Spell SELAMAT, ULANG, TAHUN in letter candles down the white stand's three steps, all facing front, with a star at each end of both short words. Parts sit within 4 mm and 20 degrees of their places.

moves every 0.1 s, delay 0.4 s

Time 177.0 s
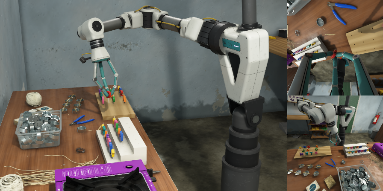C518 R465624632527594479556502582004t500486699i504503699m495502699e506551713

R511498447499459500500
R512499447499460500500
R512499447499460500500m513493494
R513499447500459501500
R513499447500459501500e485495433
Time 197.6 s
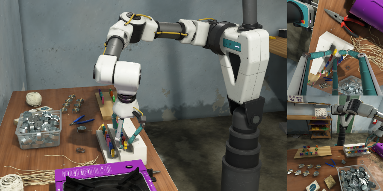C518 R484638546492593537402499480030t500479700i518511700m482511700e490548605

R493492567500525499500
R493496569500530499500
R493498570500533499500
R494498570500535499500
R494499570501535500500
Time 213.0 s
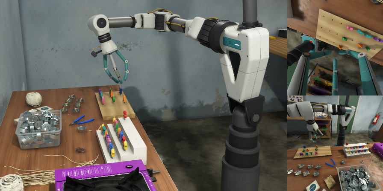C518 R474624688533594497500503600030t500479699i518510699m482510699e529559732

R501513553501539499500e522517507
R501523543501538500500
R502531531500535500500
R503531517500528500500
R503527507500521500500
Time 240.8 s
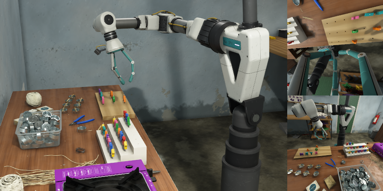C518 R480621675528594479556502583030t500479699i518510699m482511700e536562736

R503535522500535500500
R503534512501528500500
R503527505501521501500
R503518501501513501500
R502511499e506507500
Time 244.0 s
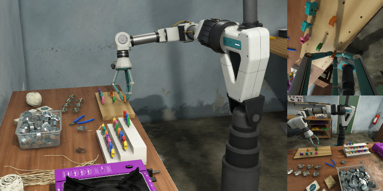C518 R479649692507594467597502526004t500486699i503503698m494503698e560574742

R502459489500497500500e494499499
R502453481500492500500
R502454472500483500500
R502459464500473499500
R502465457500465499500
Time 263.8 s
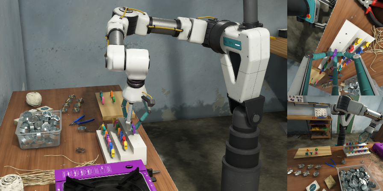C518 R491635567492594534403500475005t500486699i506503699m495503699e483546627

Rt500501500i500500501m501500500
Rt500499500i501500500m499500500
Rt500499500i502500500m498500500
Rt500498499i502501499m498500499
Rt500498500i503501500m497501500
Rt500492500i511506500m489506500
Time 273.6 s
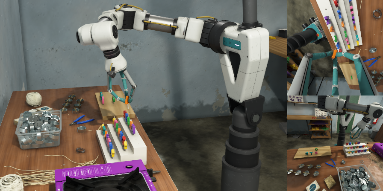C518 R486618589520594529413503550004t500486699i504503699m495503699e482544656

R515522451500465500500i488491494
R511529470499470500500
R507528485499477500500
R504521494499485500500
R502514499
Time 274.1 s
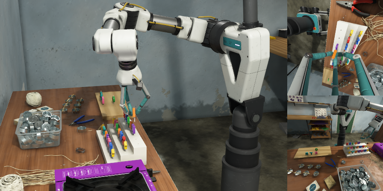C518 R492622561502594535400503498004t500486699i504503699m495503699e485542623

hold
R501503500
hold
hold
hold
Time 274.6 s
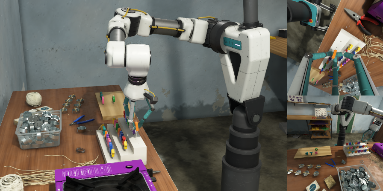C518 R493630557494594534403503476004t500486699i504503699m495503699e485546619

R501499499
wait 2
R501500500500500502500
R501502501500500504500
R500504502500500505500
R500505501500500504500
R500506501
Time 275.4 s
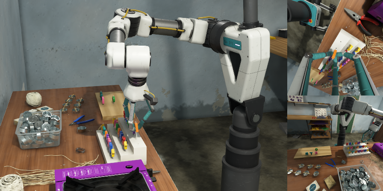C518 R493631557494594534403503476004t500486699i504503699m495503699e485546619

R501506500
R501506500
R501505499
R501505499
R501505499
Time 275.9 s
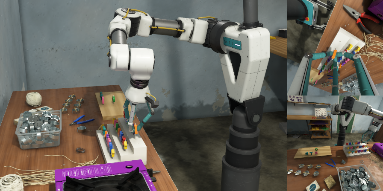C518 R493633557490593534403498476004t500486699i504503699m495503699e485546619

R502505499
hold
R501502500
R501500500
Rt500510497i488490494
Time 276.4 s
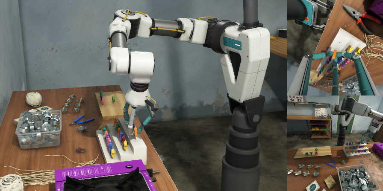C518 R493636557490593534403498476004t500486699i504503699m495503699e485548618

hold
hold
Rt500506498i493495497m507496497
Rt500501500i499500500m501500500
Rt500499500i501501500m499500500
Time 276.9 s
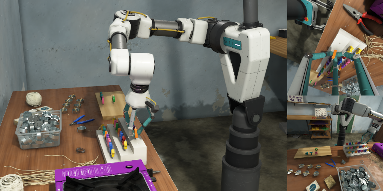C518 R493637557490594534403498476004t500486699i504502699m496503699e485548618

Rt500499500i501501500m499501500
Rt500498500i502500500m498501500
Rt500498500i502501500m498501500
Rt500492500i510506500m490505500
Rt500493500i511506500m489505500
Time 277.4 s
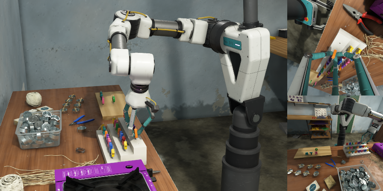C518 R493637557490594534403498476008t500484699i506504699m494504699e485548618

Rt500497500i509505500
Rt500502500
R501497499t500503500m499501500
R501494499
R501486500
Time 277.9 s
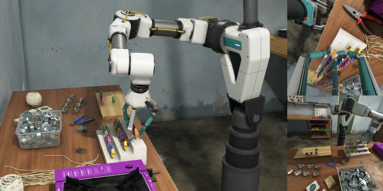C518 R493637557490594534403498476028t500476699i516509699m484509699e485548618

R501475500
R498467508500502500500
R492467525500507500500
R486475542500515500500
R481485555500525500500
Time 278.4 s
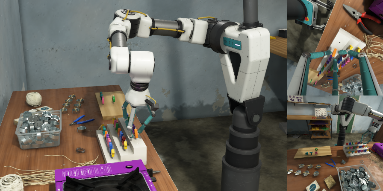C518 R493634557490593534403498476030t500479699i518510699m482511699e485547618

R478493561500533499500e491499561
R477497563501538499500
R477498564500540499500
R478499565500541499500
R479499565500542500500
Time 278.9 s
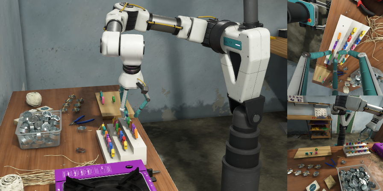C518 R487624574498594535400498500030t500479699i518510699m482511699e482542637

R479499565501542500500
R480499565501541500500e515508569
R480499565500541500500e520507569
R480498565500541500500e524508567
R481498566500541500500e528510565
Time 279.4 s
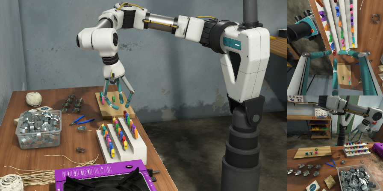C518 R478624602519594529418499557030t500479699i518510699m482511699e483545668

R482499566500541500500e532512563
R483499566500541500500e534511558
R483499565500541500500
R483499564500541500500
R484499564500541500500
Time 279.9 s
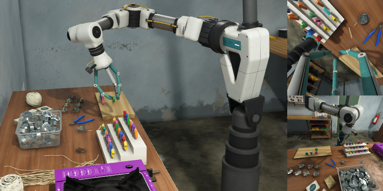C518 R471623626532594514460500592030t500479699i518510699m482511699e491547691

R485498564500542501500
R485498564500541501500
R485498564500541501500
R485499563500541501500
R486500562500541501500
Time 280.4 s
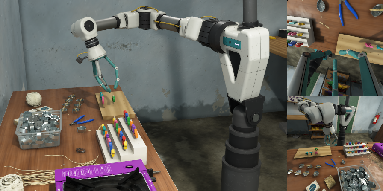C518 R463624655533594490526501597030t500479699i518510699m482511699e510553717

R487503560500541501500
R487510558500541501500
R489519551501540501500
R493529537501539500500
R498533522501534500500
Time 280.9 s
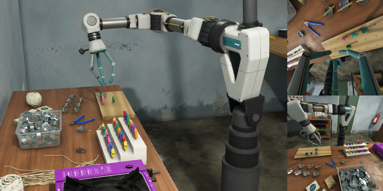C518 R455624681521594472577502564030t500479699i518510699m482511699e526559730

R501530510500526501500
R502523503500517501500
R502514500500509501500
R501507498
hold
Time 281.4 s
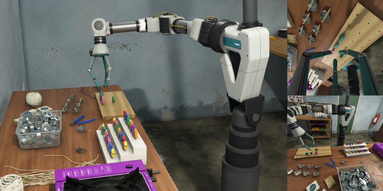C518 R451634695505594466598502519030t500479699i518510699m482511699e535562735

hold
R502499499
hold
hold
hold
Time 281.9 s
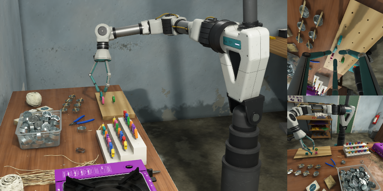C518 R451640696500594466600503508030t500479699i518510699m482511699e539563737

hold
R501507499500501500500t500504500i496498500m504497500
R501514499
R501517500t500505500m504498500
R502514500t500504500i497498500m504498500
R502509499t500504500i497498500m504498500
Rt500504500i497498500m504498500
R501500499t500499500i497498500m504498500
Rt500499500i497498500m504497500
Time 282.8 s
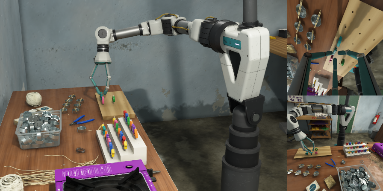C518 R451644696500594466600503508020t500484699i514508699m486508699e539564737

Ri496498500m504497500
Ri496498500m504497500
Ri496498500m500499500
Ri496497500
Ri496497500
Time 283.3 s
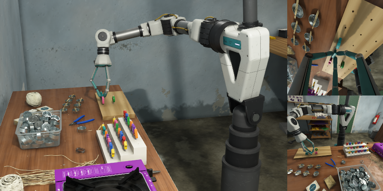C518 R451646696500594466600503507011t500485700i510506699m492505700e539564737

Ri499499500m502499500
Rt500506498i495496497m507496497
Rt500510497i490494495m512493495
R501496499t500512496i487492494m514492494
R501491499
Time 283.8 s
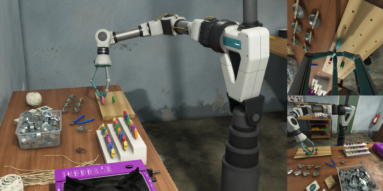C518 R451646696500594466600503507008t500484700i505504700m492504700e539564737

R502481498i487492494
R503469496m513492494
R505457489500497500500
R508447479500492500500
R511446467500483500500
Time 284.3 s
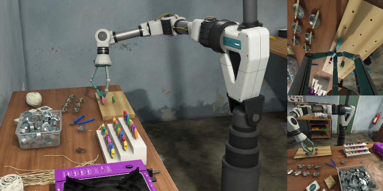C518 R451645696500594466600503507004t500486699i504503699m496503699e539564737

R513450455500474500500
R515459447500466499500
R516468440500462499500
R518477436500460499500
R519484434500459500500e459487474
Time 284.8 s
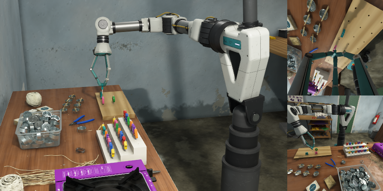C518 R453626688503594466598503519004t500486699i504503699m496503699e536562736

R519490432500458500500e457486470
R519493431500458500500e457486466
R519497431500459500500e455488461
R520497430500459500500e456489457
R521498430500459500500e455491451
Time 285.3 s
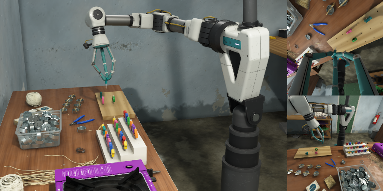C518 R460616666520594472577503564004t500486699i504503699m496503699e524558729

R521499429499459499500e457491447
R521500428499459499500
R521499428499459500500
R522498428499459500500
R522498428500459500500
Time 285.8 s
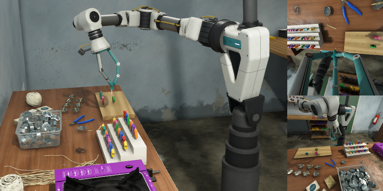C518 R468614637532594490526502597004t500486699i504503699m496503699e504552712

R523499427500459500500e473492421
R524500427500458500500e479491418
R525499427499459501500e487484419
R525499428499459501500e494481417
R525499428499459500500e500484416
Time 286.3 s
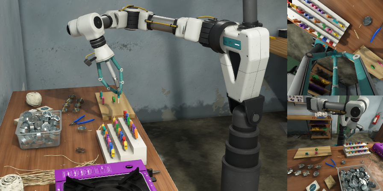C518 R478614605533594512460502591004t500486699i504503699m496503699e485548676

R526499428499459500500e507482415
R527501429500458500500e514483418
R527504430500458501500
R524511438500459501500
R519523453500462500500
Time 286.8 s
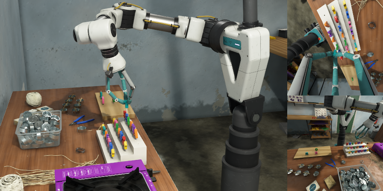C518 R486615576520594528414503551004t500486699i504503699m496503699e482541640

R513528470499467500500
R508528485499475500500
R505521494499483500500
R503514499
R502508500
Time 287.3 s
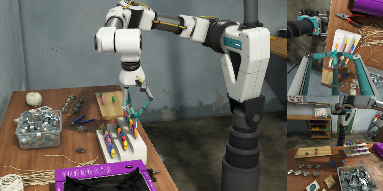C518 R494618552502594535400502500004t500486699i504503699m496503699e488539615

R501503500
hold
hold
hold
hold
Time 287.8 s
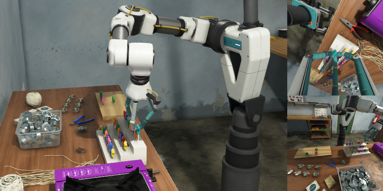C518 R495628548494594534403503475004t500486699i504503699m496503699e489543610

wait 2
R502500500500500501500
R502503500499500502500
R502505501
R502505501499500502500
R502506500
R501506499
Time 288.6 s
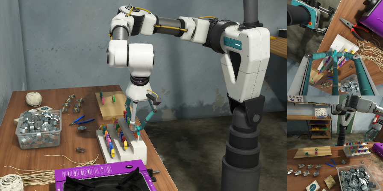C518 R495628548493594534403502475004t500486699i504503699m496503699e489543611

R501506499
R501505500
R501499500
R501498500
hold
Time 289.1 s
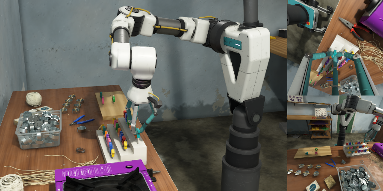C518 R495631548492594533403500475004t500486699i504504699m496503699e489544611

hold
hold
hold
R501496500
R501492500
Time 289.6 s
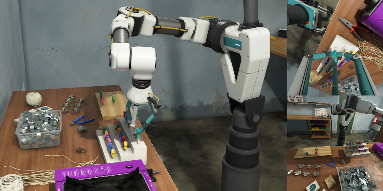C518 R495631548492594533403500475004t500486699i504504699m496504699e489544611

R501491499500500499500
R502492499
R501495499
hold
R501498500
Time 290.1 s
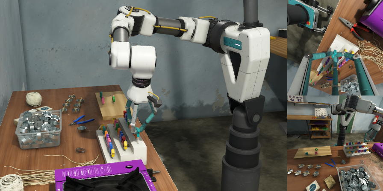C518 R495629548492594533403500475004t500486699i504504699m496503699e489543611

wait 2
R501500500
R502502500
R502504500
R502506500
R501506500
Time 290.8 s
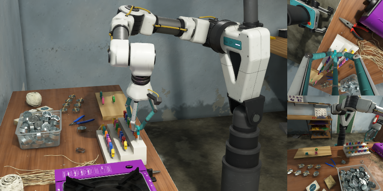C518 R495628548493594533403501475004t500486699i504504699m496503699e489543611

R501506500
R501505500
R501505499
R502505499
R502506499
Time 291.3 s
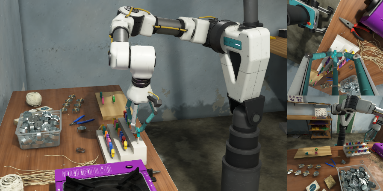C518 R495630548493594533403501475004t500486699i504504699m496503699e488544611

R502505500
hold
R501500500
hold
hold
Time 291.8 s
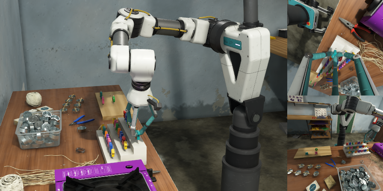C518 R496633548493594533403501475004t500486699i504504699m496503699e488546611

Rt500505498i494496497m506496497
Rt500501500i500500501m500500501
Rt500499500i501500500m499500500
Rt500499500i501501500m499501500
Rt500498500i502501499m498501499
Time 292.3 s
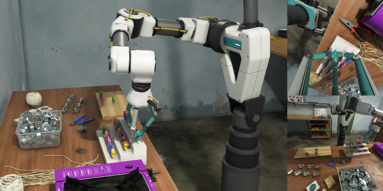C518 R495633548493594533403501475004t500486699i504504699m496504699e488546611

Rt500498500
Rt500491500i511505500m489506500
Rt500493500i511505500m489505500
Rt500497500
Rt500502500
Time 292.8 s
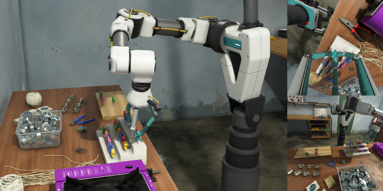C518 R495633548493594533403501475011t500483699i507506699m493505699e488546611

R501497499
R501493499
R501487499
R502482500
R502478500499499500500
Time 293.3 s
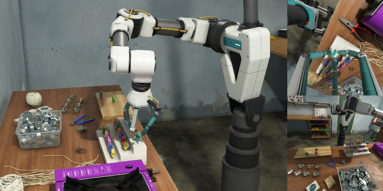C518 R495633548493594533403501475029t500478699i518511699m482510699e488546611

R501477501498495499500
R500478502497492498500
R498483504497489498500
R498487505497489497500
R496490506497488497500
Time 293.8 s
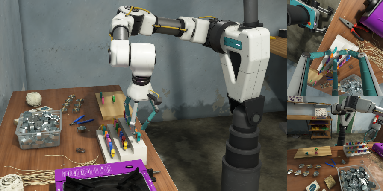C518 R496627548492594532403501475029t500478699i518511699m482510699e488543612

R496491506496488497500
R495492507496487497500
R495493508496487497500
R494494509496487497500
R494494509496487497500
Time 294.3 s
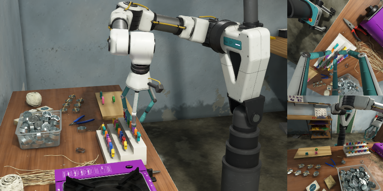C518 R494621550491596525409503458029t500478699i518511699m482510699e486540619

R494495509496487497500
R494496509496487497500
R494497509496487496500
R494497509496487496500
R494497509496487497500
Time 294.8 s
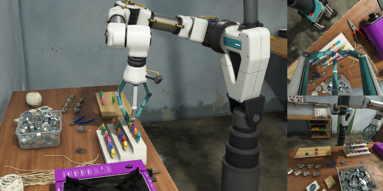C518 R491619553492598518418504443029t500478699i518511699m482510699e485539627

R494497510496487497500
R493497510496487497500
R491497511495485496500e497506525
R489498514494482495500e497508532
R487498517494482495500e498508533
